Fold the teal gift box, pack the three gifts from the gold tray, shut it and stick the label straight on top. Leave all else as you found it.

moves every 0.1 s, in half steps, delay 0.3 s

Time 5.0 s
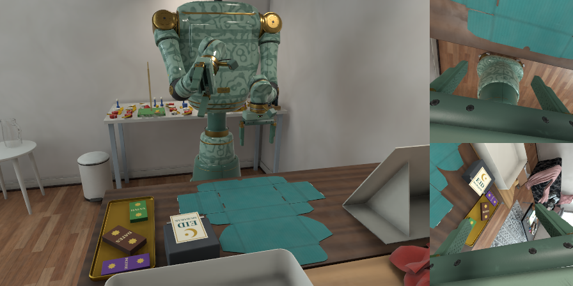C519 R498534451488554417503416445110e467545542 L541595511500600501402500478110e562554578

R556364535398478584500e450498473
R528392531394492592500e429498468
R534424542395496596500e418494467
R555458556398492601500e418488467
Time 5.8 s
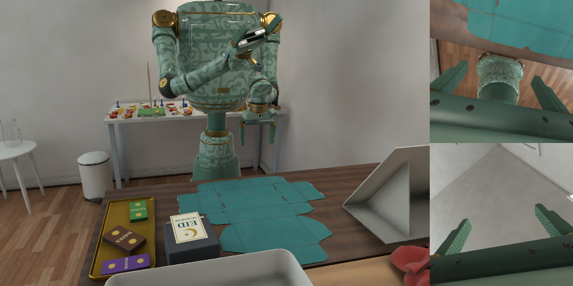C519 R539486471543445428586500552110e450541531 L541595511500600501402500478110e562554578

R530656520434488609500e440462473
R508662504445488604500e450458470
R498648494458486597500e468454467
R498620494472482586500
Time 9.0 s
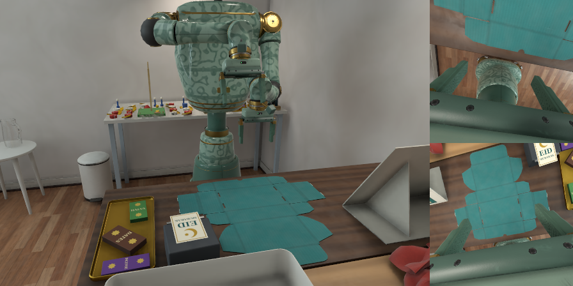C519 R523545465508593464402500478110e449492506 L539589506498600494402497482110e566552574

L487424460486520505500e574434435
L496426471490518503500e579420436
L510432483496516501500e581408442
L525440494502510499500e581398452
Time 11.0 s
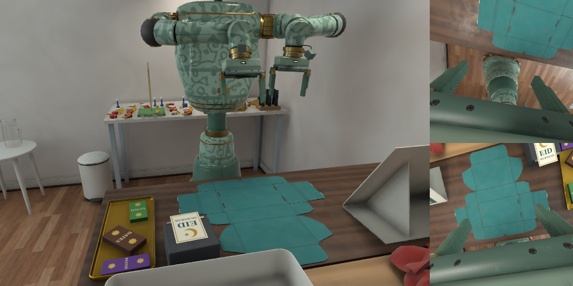C519 R523545465508593464402500478110e449492506 L564546501493600499403493478110e617484554

R500512500e502518499 L500512500e500510497
R500522500e500530497 L500522500e500518497
R500532500e499538496 L500530500e502528496
R500538500e498542494 L500536500e504534495
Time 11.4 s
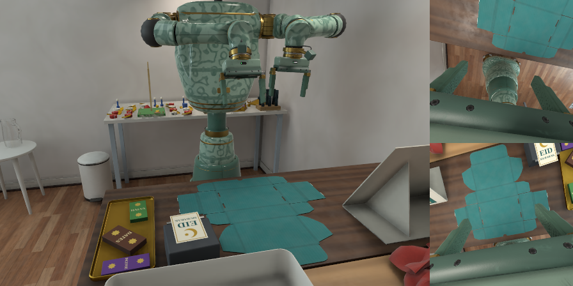C519 R523546465508593464402500478110e449493506 L564547501493600498403493478110e617485554

R500548503e498552494 L498546501e504544495
R500550500e498550494 L500550500e504544495
R500546500e500546493 L500546500e504540495
R498540501e498544491 L498540501e504538495
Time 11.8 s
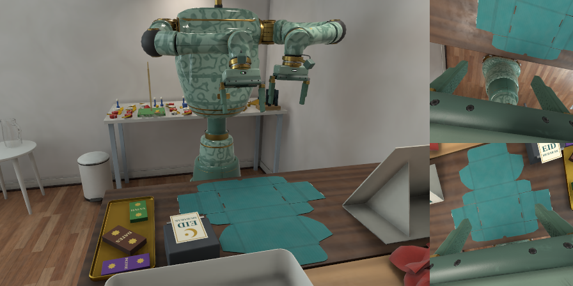C519 R523555465508593464402500478110e449503505 L564555501493600498403493478110e618493553

R498536501e498542491 L498538501e505538494
R500540500e498542491 L501540502e505540494
R500542500e498544491 L501542502e505542494
R500540500e498542491 L500540500e504540492
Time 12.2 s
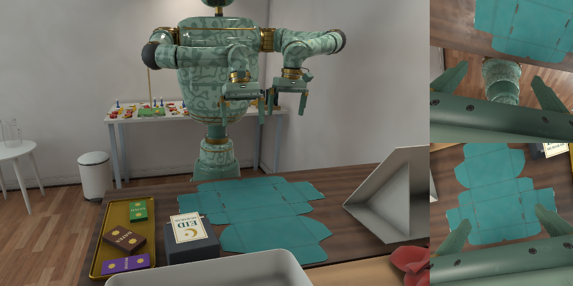C519 R523565465508593464402500478110e448513504 L564565501493600498403493478110e619502552

R498538501e498540491 L500536500e504538492
R498536501e500538490 L500536500e505536494
R501536502e500540490 L500538500501500502500e504538492
R501536502e499540488 L500538500e504538492
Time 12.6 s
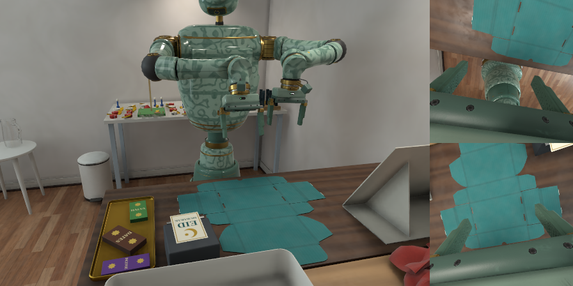C519 R523574465508593464402500478110e448522502 L564574501493600499403493478110e620510550

R500538500e499540488 L500536503e506538491
R498542501e499542488 L500538503e506540491
R498538501e499540488 L498538501e506538491
R500536500e499538488 L500536500e506538491
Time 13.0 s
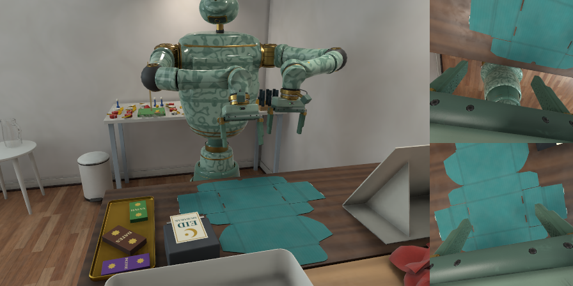C519 R523582465508593464402500478110e447531499 L564583501493600499403493478110e621519549

R500538500e500538487 L500538500e506538491
R500540500e499540486 L500540500e506538491
R500538500e499540486 L501538502e507540490
R501538502e499542486 L500540503e507542490
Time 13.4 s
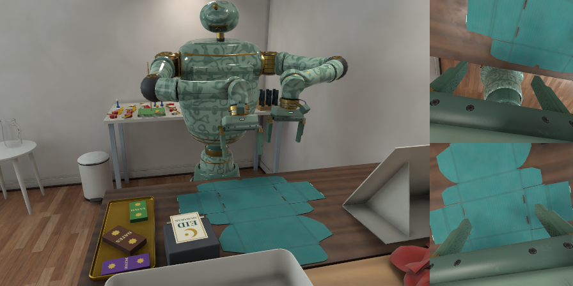C519 R523591465508593464402500478110e447539497 L564591501493600499403493478110e623527547

R500538503e499540486 L498538501e506540488
R500538503e498538484 L498538501e506538488
R500540500e498538484 L501540502e506540488
R500538500e500538483 L501540502e507538490
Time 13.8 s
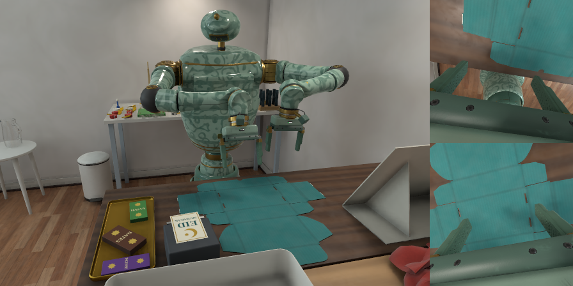C519 R523600465508593464402500478110e446548494 L564600501493600499403493478110e624536545

R498530501e498532481 L500532503499500498500e507534490
R500520503e498524484 L498520501e507526490
R498510501e500510490 L498510501
R500502503e500500497
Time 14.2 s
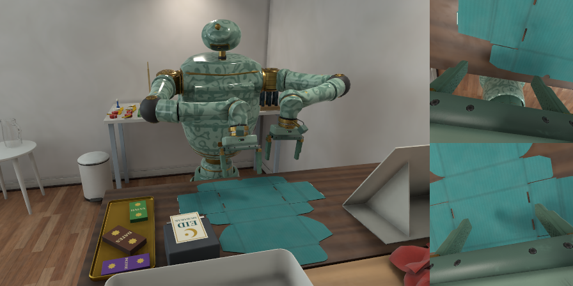C519 R523608465508593464402500478110e446556490 L564608501493600499403493478110e626544543

Re500498500
hold
hold
hold
